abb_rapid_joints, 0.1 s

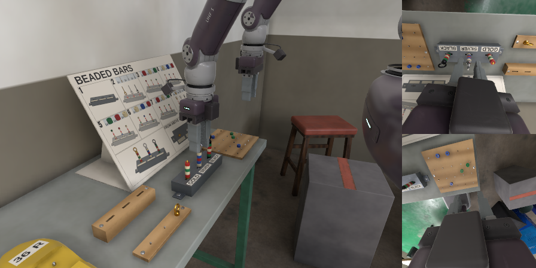R joints 12 24 33 88 0 35 -12, 453 -275 160, 0 0 -100, -1 -100 0, 40. L joints -24 45 27 70 0 37 -165, 489 -4 93, 1 0 -100, 16 99 0, 27. Torso joints 759. Base. Camera 206 540 389, 42 -82 -40, -89 -46 1
T_ROB_R: MoveAbsJ [12.4,23.8,32.7,88.5,0.0,34.8,-12.0], vmax, fine, tool0;
T_ROB_R: g_MoveTo 40.0;
T_ROB_L: MoveAbsJ [-24.3,44.8,27.2,70.3,-0.2,37.2,-164.7], vmax, fine, tool0;
T_ROB_L: g_MoveTo 27.4;
Set_torso [759.0];
Set_base [0.0,0.0,0.0];

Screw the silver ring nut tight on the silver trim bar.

T_ROB_L: MoveAbsJ [-24.2,44.5,27.4,70.6,-0.1,36.8,-164.3], vmax, fine, tool0;
